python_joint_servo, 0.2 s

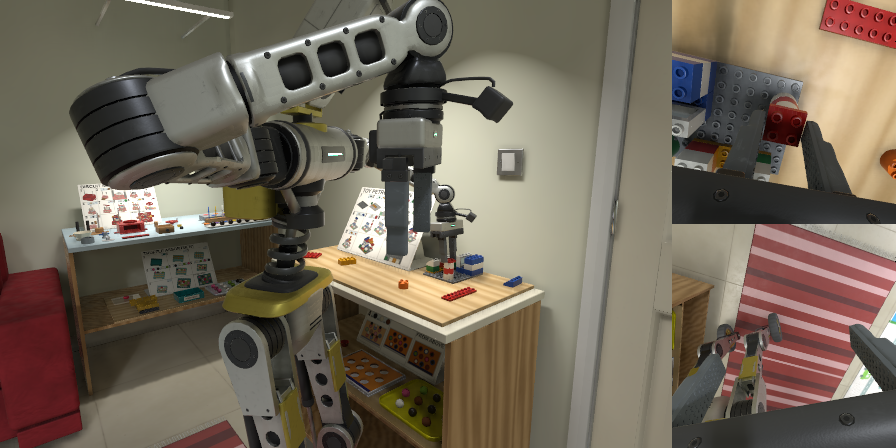R joints 103 75 -79 117 -76 109 -136, 349 -331 350, 0 0 -100, 0 -100 0, 110. L joints 84 102 -112 100 91 -57 -34, 281 529 90, 10 -7 -99, -51 -86 1, 33. Torso joints 481. Base. Camera 448 -770 442, -39 90 -18, 92 40 -2
right.servo_j([1.797, 1.314, -1.380, 2.036, -1.326, 1.906, -2.373])
right.gripper.move(0.110)
left.servo_j([1.471, 1.776, -1.959, 1.738, 1.594, -0.995, -0.600])
left.gripper.move(0.033)
torso.move(0.481)
base.move(0.000, 0.000, 0.000)

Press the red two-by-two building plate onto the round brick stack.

right.servo_j([1.797, 1.314, -1.380, 2.035, -1.325, 1.907, -2.373])
left.servo_j([1.471, 1.780, -1.954, 1.743, 1.592, -0.998, -0.599])
left.gripper.move(0.046)
